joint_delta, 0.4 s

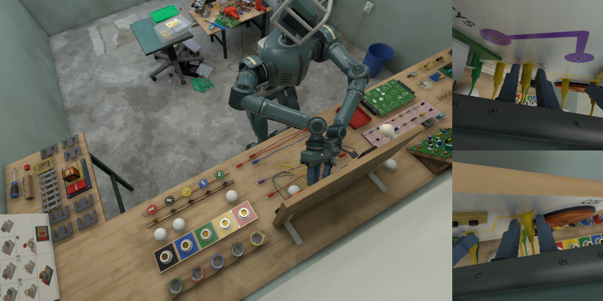R joints 128 36 -122 82 -106 72 -146, 647 -315 306, 65 -39 -66, 0 -86 51, 25. L joints 99 -10 -109 53 -114 17 -63, 648 -227 205, 63 -67 -39, 0 -50 86, 24. Torso joints 316. Base. Camera 802 -691 1145, -45 17 -88, 47 88 -8

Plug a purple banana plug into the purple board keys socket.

R517506504524503516508500 L504535521565416525571500 B500500500
